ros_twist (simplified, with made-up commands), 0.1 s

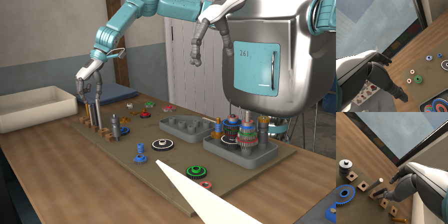R 662 -301 936, 0 0 -100, 100 3 0, 16, tips 15 25 124, 15 68 125, 6 44 74. L 550 180 1112, 0 0 -100, -100 0 0, 96, tips 15 12 123, 21 -106 124, 4 -106 125. Base. Camera 1048 652 1227, -57 -75 -34, -78 62 -6

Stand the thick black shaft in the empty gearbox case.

right_twist: {linear: {x: 0.005, y: -0.002, z: -0.001}, angular: {x: 0.00, y: 0.00, z: 0.00}}
right_gripper: {position: 0.019}
right_thumb: {thumb_x: 0.000, thumb_y: 0.000, thumb_z: 0.000}
right_index: {index_x: 0.000, index_y: 0.000, index_z: 0.000}
right_middle: {middle_x: 0.000, middle_y: 0.000, middle_z: 0.000}
left_twist: {linear: {x: 0.000, y: 0.000, z: 0.000}, angular: {x: 0.00, y: 0.00, z: 0.00}}
left_gripper: {position: 0.096}
left_thumb: {thumb_x: 0.000, thumb_y: 0.000, thumb_z: 0.000}
left_index: {index_x: 0.000, index_y: 0.000, index_z: 0.000}
left_middle: {middle_x: 0.000, middle_y: 0.000, middle_z: 0.000}
cmd_vel: {linear: {x: 0.000, y: 0.000}, angular: {z: 0.00}}
